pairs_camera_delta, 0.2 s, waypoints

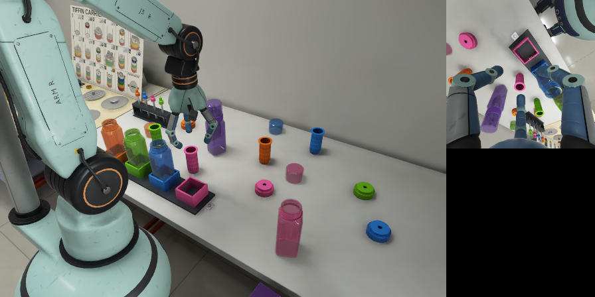R -83 -31 836, 4 80 59, -96 -13 24, 67, tips 0 -42 146, 36 20 147, -35 21 146. Base. Camera 671, -5 -81 -59

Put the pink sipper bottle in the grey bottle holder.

position x=+47 y=+14 z=-27 rotation rx=-0.3 ry=+0.6 rz=-0.1 grip=+1 thumb thumb_x=+0 thumb_y=+0 thumb_z=+0 index index_x=+0 index_y=+0 index_z=+0 middle middle_x=+0 middle_y=+0 middle_z=+0 | base forward=+0 left=+0 turn_left=+0.0
